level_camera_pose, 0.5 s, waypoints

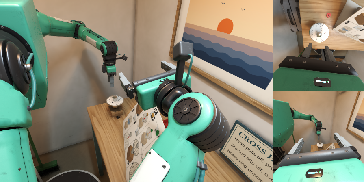R 28 177 362, -35 7 93, 92 -17 36, 110. L -130 469 792, 1 100 0, 32 0 -95, 46. Base. Camera 1571, 3 55 83, 100 -5 0
R507544340465507593592483536110 L468617448501600500532500405046 B500500500

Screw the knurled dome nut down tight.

done
